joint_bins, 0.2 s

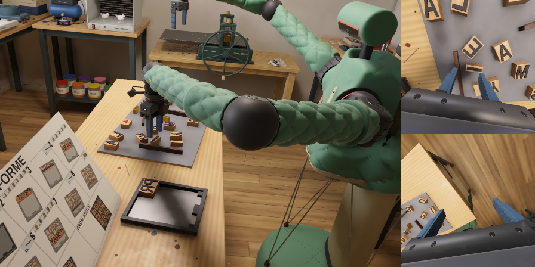R joints 123 52 -110 75 -72 101 -146, 858 -501 299, 0 0 -100, -22 -97 0, 110. L joints 112 49 -111 107 102 -82 36, 757 249 69, -1 0 -100, -30 -95 0, 49. Torso joints 527. Base. Camera 457 1271 652, 11 -87 -48, -98 -17 8

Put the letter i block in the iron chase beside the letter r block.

128 128 128 128 128 128 128 255 127 123 127 127 128 131 141 113 127 128 128 128
